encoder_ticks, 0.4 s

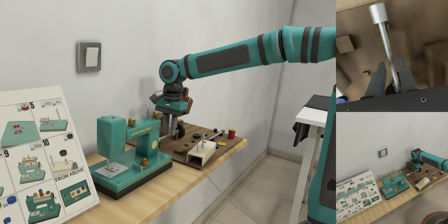R joints -7 -4 112 0 71 91, 601 67 57, 0 0 -100, 99 10 0, 22. Base. Camera -19 846 405, 61 -75 -27, -76 -65 7
1967,2008,3326,2047,2857,3087,22,0,0,2048

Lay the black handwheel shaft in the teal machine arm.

1967,2010,3336,2047,2844,3087,22,0,0,2048
